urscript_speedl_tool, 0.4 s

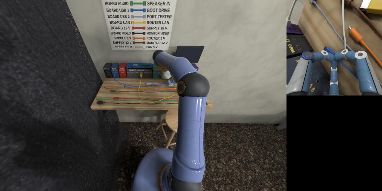R 224 435 595, 53 84 13, -82 55 -19, 1, tips 0 -7 129, 9 4 131, -8 4 131. Base. Head 0 44. Camera 440, 0 69 72, 100 0 0

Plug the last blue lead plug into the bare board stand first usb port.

speedl(in_tool([0.000, -0.035, -0.056, -0.02, 0.01, 0.00]), a=5)
rq_move(254)
set_thumb([0.000, -0.001, 0.000])
set_index([0.002, 0.001, 0.003])
set_middle([0.002, 0.000, 0.002])
set_base([0.000, 0.000, -0.002])
set_head([0.00, 0.00])
